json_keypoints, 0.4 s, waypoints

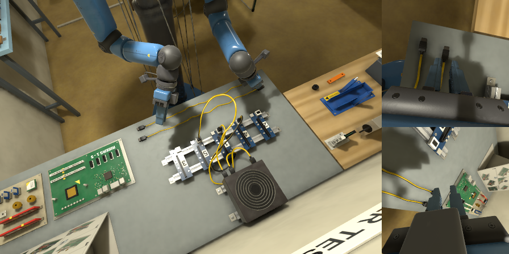R 413 -179 146, 44 -48 -76, 62 -44 64, 20. L 390 267 64, 0 53 -85, 100 1 0, 20. Base. Camera 762 -170 777, -39 11 -91, 41 91 -7
{"right": {"points": [360.7, -121.7, 237.0, 401.1, -170.4, 133.1, 425.8, -188.0, 158.5]}, "left": {"points": [390.6, 203.6, 165.6, 410.3, 267.1, 63.8, 370.7, 266.8, 63.6]}, "base": [0.0, 0.0, 0.000]}

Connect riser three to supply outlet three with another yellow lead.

{"right": {"points": [371.1, -141.8, 196.9, 379.0, -212.2, 98.0, 414.7, -219.0, 113.7]}, "left": {"points": [390.6, 203.8, 165.4, 410.3, 267.3, 63.5, 370.7, 267.0, 63.4]}, "base": [0.7, 0.0, 0.000]}
